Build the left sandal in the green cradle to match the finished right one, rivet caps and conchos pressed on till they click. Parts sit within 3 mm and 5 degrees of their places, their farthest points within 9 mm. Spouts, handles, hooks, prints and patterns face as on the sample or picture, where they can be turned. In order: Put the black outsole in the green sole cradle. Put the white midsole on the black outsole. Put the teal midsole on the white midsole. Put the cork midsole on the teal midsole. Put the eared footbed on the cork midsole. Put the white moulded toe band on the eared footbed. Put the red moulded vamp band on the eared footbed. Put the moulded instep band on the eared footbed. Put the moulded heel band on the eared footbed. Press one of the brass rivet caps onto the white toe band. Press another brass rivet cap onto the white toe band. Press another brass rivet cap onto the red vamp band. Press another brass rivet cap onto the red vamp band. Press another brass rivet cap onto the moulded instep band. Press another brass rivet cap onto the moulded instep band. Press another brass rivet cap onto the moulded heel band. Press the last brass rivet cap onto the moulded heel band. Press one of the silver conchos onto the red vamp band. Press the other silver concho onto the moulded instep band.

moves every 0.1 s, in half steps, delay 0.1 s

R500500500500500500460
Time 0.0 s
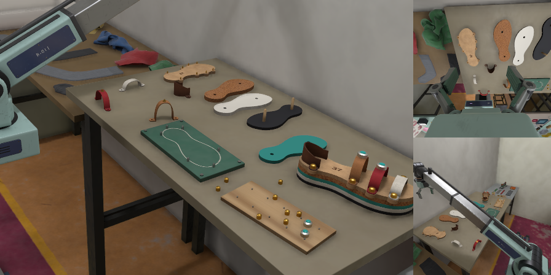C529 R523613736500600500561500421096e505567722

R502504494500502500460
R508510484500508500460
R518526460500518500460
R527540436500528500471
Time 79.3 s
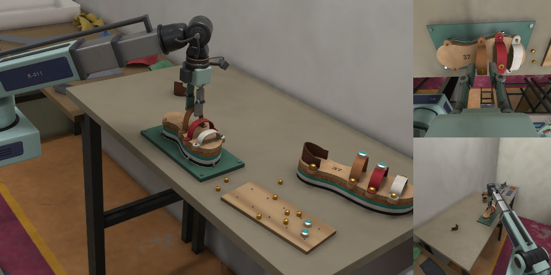C529 R503662590500600500561500420029e480613593

R498458514
R497444532
R493450570
R490468602500502500540
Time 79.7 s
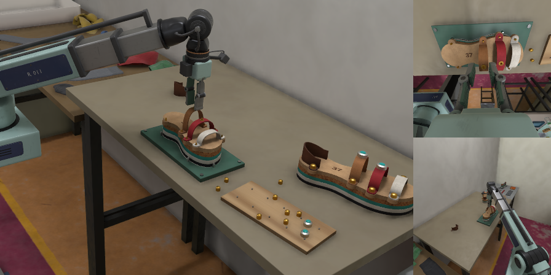C529 R503656592500600500560500420029e480609594

R488494626500504500540
R486510634500504500540
R486520634500504500539
R486526634
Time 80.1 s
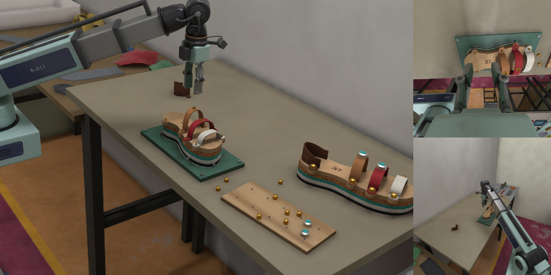C529 R501653611500600500559500419049e478606611

R488530634502504500500
R488532632
R488534632502504500500
R486536632
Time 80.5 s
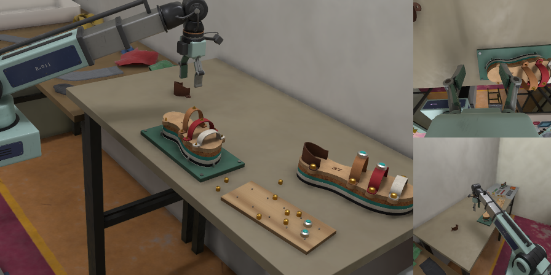C529 R499658634500600500558500418070e476610630

R486538632502504500500
R488538630
R488538630502504500500
R488540630
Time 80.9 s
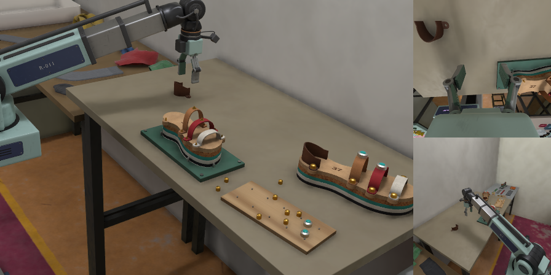C529 R497664657500600500556500417070e474615649

R488544630
R488546628500502500500
R488548616500504500500
R490548600
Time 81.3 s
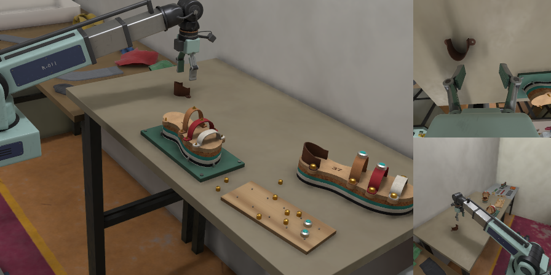C529 R495672679500600500555500416070e473621668

R493542572502502500500
R495534544
R498522522
R498512508
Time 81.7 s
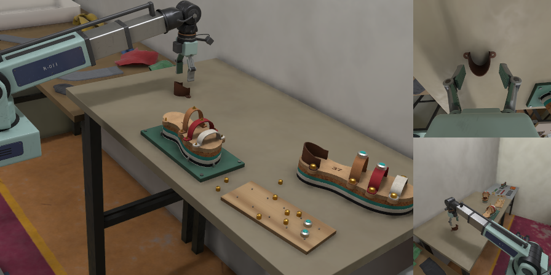C529 R494678693500600499553500415070e473628681

hold
hold
hold
R500512500
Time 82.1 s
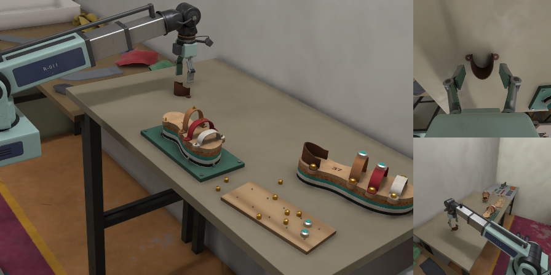C529 R493681695500600500553500415070e473629682

R500528500
R500544500
R500550500
R500544500
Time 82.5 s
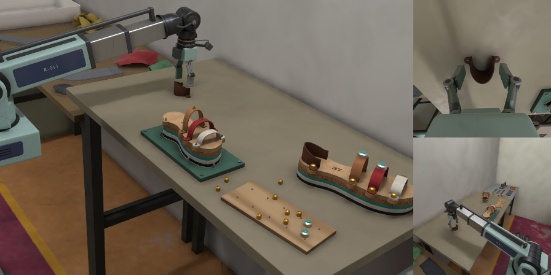C529 R493686695500600500553500415070e472632682

R500530500
R500516500
hold
hold
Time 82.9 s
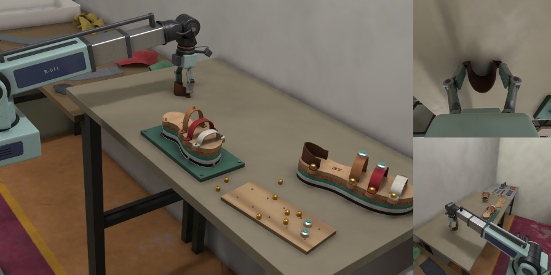C529 R493691695500600500553500415070e472637681

R500500500500500500480
hold
hold
hold
hold
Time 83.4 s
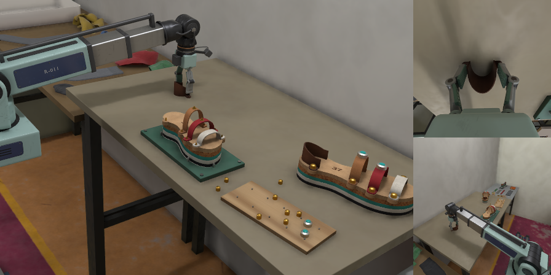C529 R493691695500600500553500415056e472637681

hold
R500500500500500500492
hold
hold
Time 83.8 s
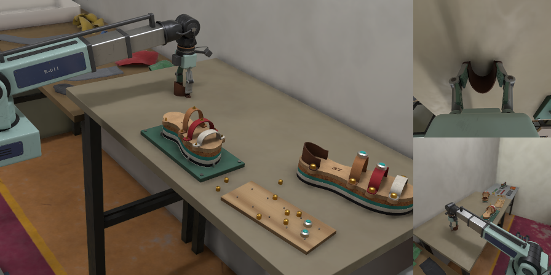C529 R493691695500600500553500415055e472637681

R500490494500504500500
R500478484500508500500
R497466454500522500500
R497462424500536500500
R496460396500550500500
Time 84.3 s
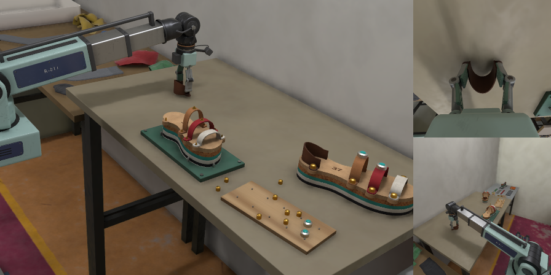C529 R493689693500600500551500414055e472635679

R496458380500558500500
R496460372498562500500
R496460368498564500500
R496462368498564500500
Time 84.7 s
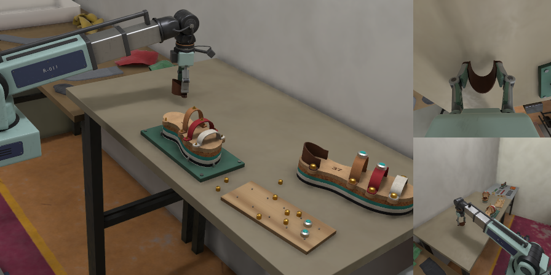C529 R493681673500600501519501402055e470629662

R496464368500564500500
R496464368500564500500
R496466368500564500500
R496468368498564502500
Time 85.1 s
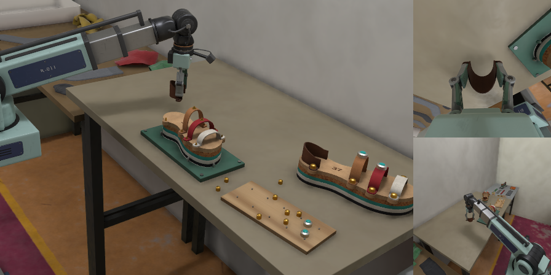C529 R492674650500600501481501402055e469624643

R496470366498564502500
R496472368498564500500
R496476370498562500500
R496484384498556500500
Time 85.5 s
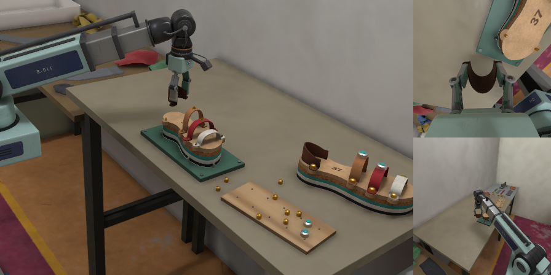C529 R491669627500600501446500416055e468620624

R496492400498548500500
R497504430498534500500
R497512458500520500500
R500512482500510500500
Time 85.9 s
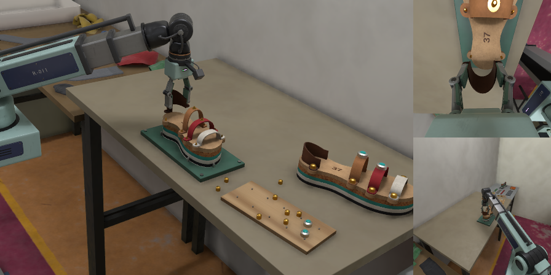C529 R491667609500600500423500436055e467618609

hold
R500502498
hold
hold
R500506500
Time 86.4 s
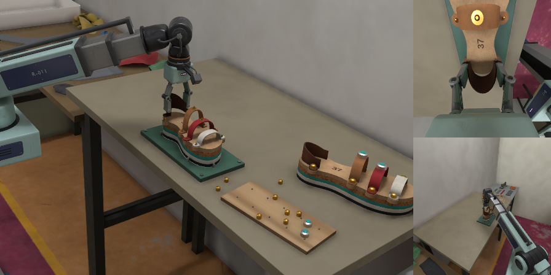C529 R490668607500600500421500439055e467620607

R500512500500498500500
R500516500
R500518500
R500518500
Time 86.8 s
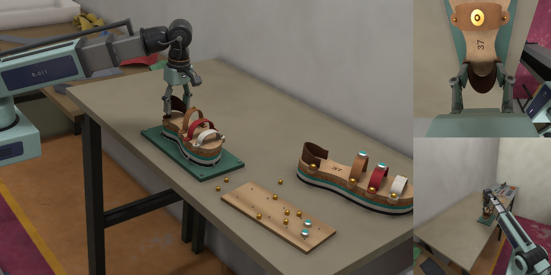C529 R490670607500600500421500439055e466621607

R500516500
R500510500
hold
hold
R500500500
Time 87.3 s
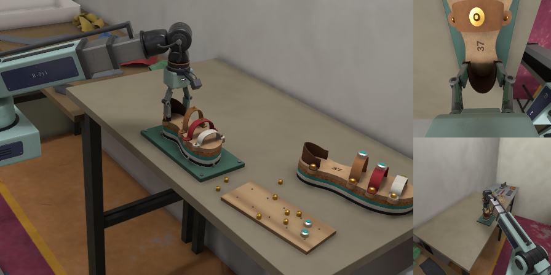C529 R490672607500600500421500439055e466623607

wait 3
R500500500500500500510
R500500500500500500509
hold
hold
R500496500
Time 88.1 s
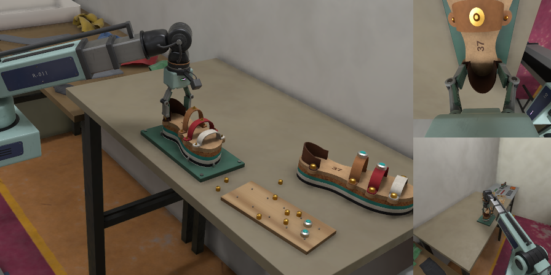C529 R490672607500600500421500439065e466623607

R500484500
R500468500
R500450500
R504434496500498500500
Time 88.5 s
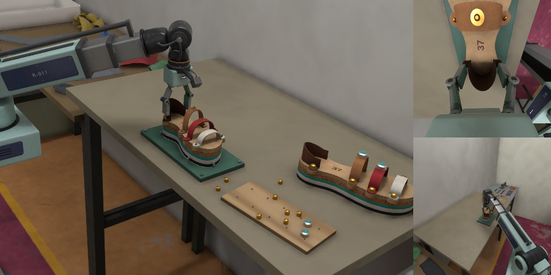C529 R490671607500600500421500439065e466621607

R512416486500490500500
R525414466500476500460
R547428435500454500500
R564454411500436500500
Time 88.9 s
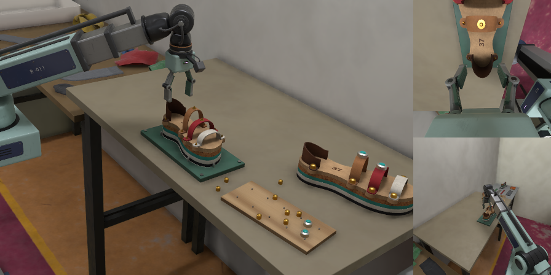C529 R492657605500600500424500435064e469610605

R576482393498424500500
R578504389498420500500
R578518387498418500500
R578528389500420500500
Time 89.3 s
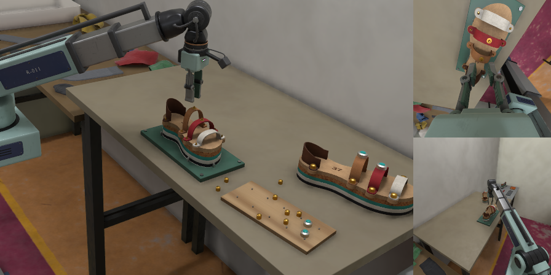C529 R502652591500600500451500413025e481605591

R578538391500420500500
R574550395500424500500
R570562399498426500500
R564576407498432498500
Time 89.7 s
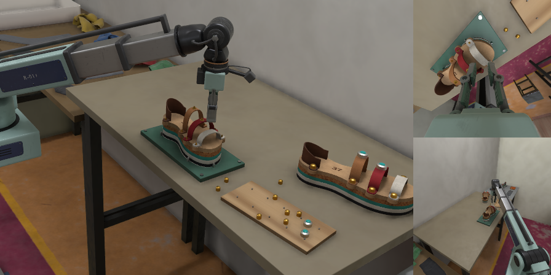C529 R517658569500600501502501400025e494609574

R557592419498440498500
R545604435500454498500
R531604457500468500500
R518594474500482500500
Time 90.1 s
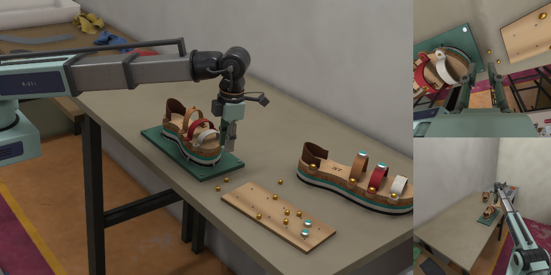C529 R527673555500600500538500407025e504621562

R508570488498490500500
R502546496
R500522500
hold
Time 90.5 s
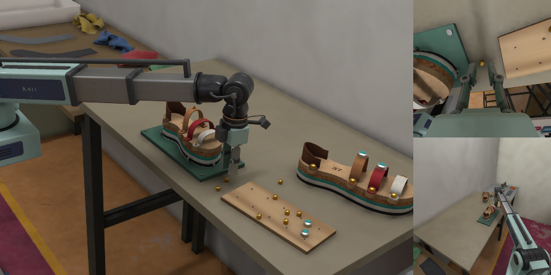C529 R530686551499600500546500411025e506633559

hold
hold
R500506500
R500516500
R500524500
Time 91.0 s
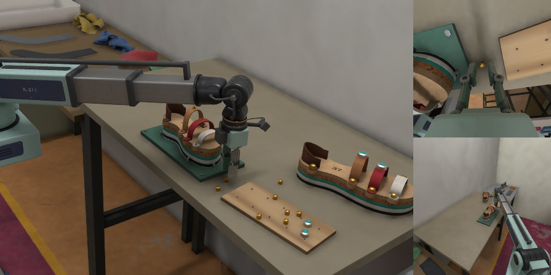C529 R530687551500600500546500411025e506634559

R500528500
R500524500
R500518500
R500510500
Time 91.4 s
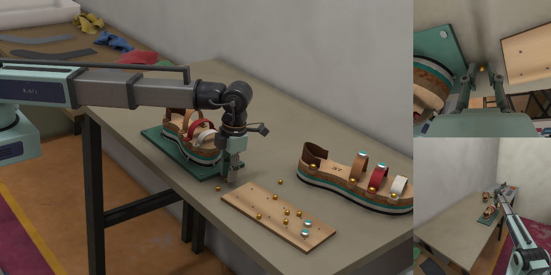C529 R530692551500600500546500411025e506638559

hold
hold
R500500500502500500475
hold
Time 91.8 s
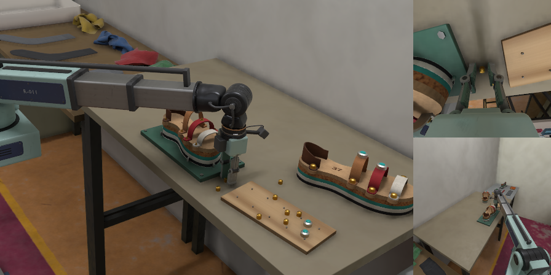C529 R530693551500600500546500411025e506639559

hold
hold
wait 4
R500490500
R500474502
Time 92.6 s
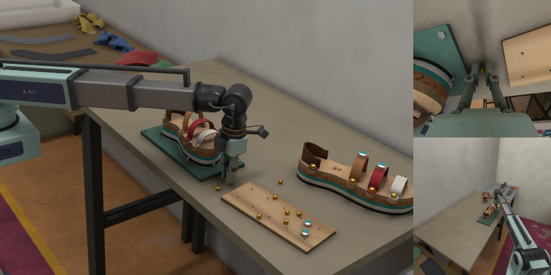C529 R530693551500600501546501411011e506639558

R498446504
R498422510
R496402522500496500500
R495396540500494500500
